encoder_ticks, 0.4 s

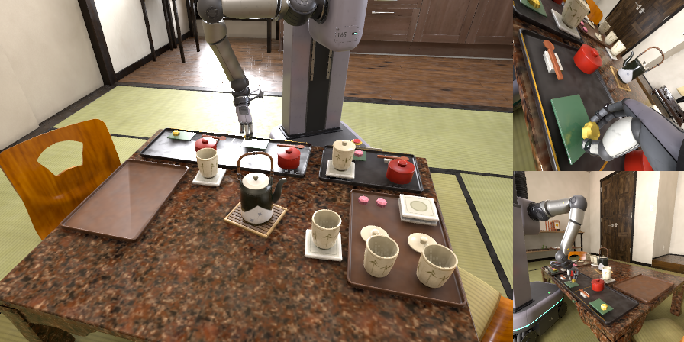R joints 38 99 39 119 -74 53 -27, 79 -351 374, 0 0 -100, 99 -11 0, 25, tips 12 21 104, 20 58 105, 5 59 105, -8 36 50. Torso joints 447. Base. Camera 1159 -591 996, -79 20 -58, 26 97 -3
2477,3177,2487,3396,1207,2649,1740,25,12,21,104,20,58,105,5,59,105,-8,36,50,447,0,0,2048

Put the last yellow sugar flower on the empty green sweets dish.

2481,3103,2463,3350,1232,2688,1753,11,13,26,103,20,56,105,5,56,104,-8,36,49,447,0,0,2048
